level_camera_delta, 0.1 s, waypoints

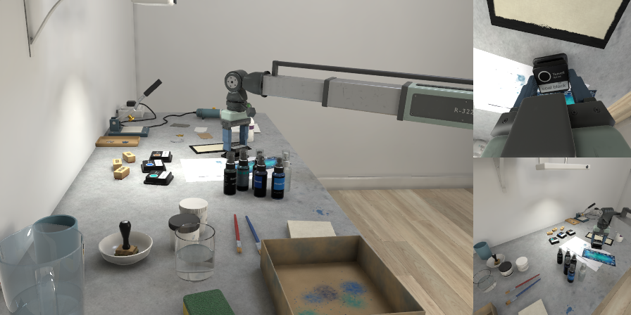R 8 424 1460, 0 100 1, 73 0 68, 64. Camera 468, 1 31 95, 100 -3 0

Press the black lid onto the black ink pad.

R500523500499500500490
